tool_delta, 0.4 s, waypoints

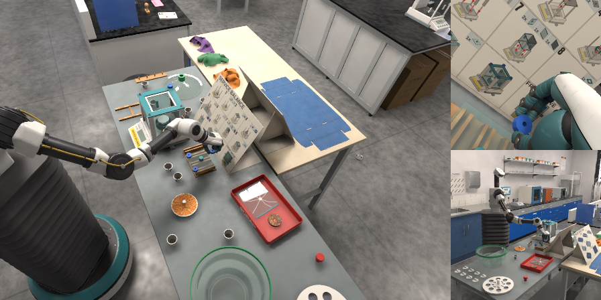R 4 1020 852, 4 100 -5, 87 -1 48, 18, tips 15 29 124, 24 62 125, 6 62 125, -10 42 56, -22 41 52. Base. Camera 1123, 5 76 64, 100 -6 0

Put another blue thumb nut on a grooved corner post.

R577495427494489487485t502517495i498491497m500492497r500502499l500501499 B500500500
